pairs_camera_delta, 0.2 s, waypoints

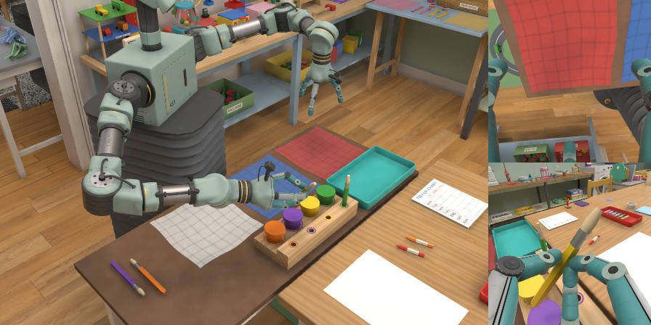R 157 83 1279, 96 4 27, 6 93 -36, 6, tips 0 -19 147, 4 5 145, -7 5 144. L 258 -216 1670, 1 81 59, -39 54 -74, 142, tips 0 82 147, 71 -41 147, -71 -41 147. Base. Camera 1009, -1 -81 -59

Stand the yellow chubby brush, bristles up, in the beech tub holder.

R: position x=+17 y=-5 z=+5 rotation rx=-4.7 ry=-2.5 rz=-8.5 grip=-6 thumb thumb_x=+0 thumb_y=+18 thumb_z=-9 index index_x=-17 index_y=-13 index_z=-14 middle middle_x=+15 middle_y=-10 middle_z=-11 | L: position x=+0 y=+0 z=+0 rotation rx=+0.1 ry=+0.0 rz=+0.0 | base forward=+0 left=+0 turn_left=+0.0
